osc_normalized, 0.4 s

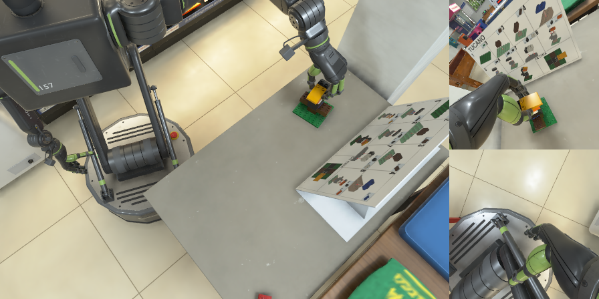R 8 -187 380, 2 78 -63, 27 -61 -74, 96, tips 15 -12 123, 21 106 124, 4 106 125, -13 107 122, -28 104 102. L 242 628 887, 0 -1 -100, -82 -58 0, 27, tips 15 -24 124, 23 -66 125, 6 -67 125, -10 -43 56, -22 -42 51. Base. Camera 650 245 1624, -39 10 -92, 29 96 -2

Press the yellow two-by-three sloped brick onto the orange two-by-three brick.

[0.000, 0.003, 0.001, 0.000, 0.000, 0.000, -1.00, 0.000, 0.000, 0.000, 0.000, 0.000, 0.000, 0.000, 0.000, 0.000, 0.000, 0.000, 0.000, 0.000, 0.000, 0.000, 0.006, 0.003, 0.017, 0.000, 0.000, 0.000, 0.27, -0.002, 0.059, 0.007, 0.004, -0.050, 0.007, 0.001, -0.055, 0.006, 0.002, 0.002, 0.011, 0.000, 0.000, 0.000, 0.000, 0.000, 0.000]
